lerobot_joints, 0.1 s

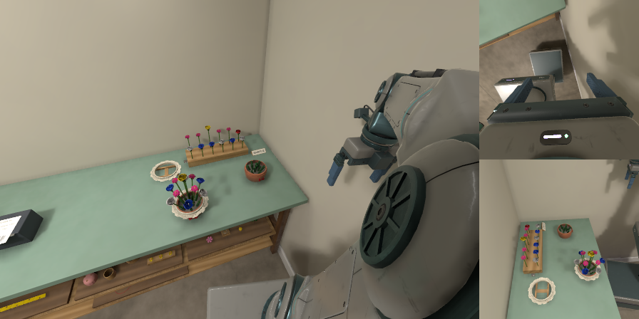R joints 33 -12 -4 116 -1 76 -36, 303 -186 374, 0 0 -100, 0 -100 0, 110. Torso joints 517. Base. Camera 3 142 736, 74 -7 -66, -10 -100 0
{"j1.pos": 32.8, "j2.pos": -11.7, "j3.pos": -3.7, "j4.pos": 116.1, "j5.pos": -0.7, "j6.pos": 75.5, "j7.pos": -36.1, "grip.pos": 100, "t1.pos": 517.3, "forward.pos": 0.0, "left.pos": 0.0, "turn_left.pos": 0.0}

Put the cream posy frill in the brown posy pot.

{"j1.pos": 32.7, "j2.pos": -11.6, "j3.pos": -3.5, "j4.pos": 116.0, "j5.pos": -0.8, "j6.pos": 75.5, "j7.pos": -36.0, "grip.pos": 100, "t1.pos": 517.3, "forward.pos": 35.2, "left.pos": 1.0, "turn_left.pos": 3.6}
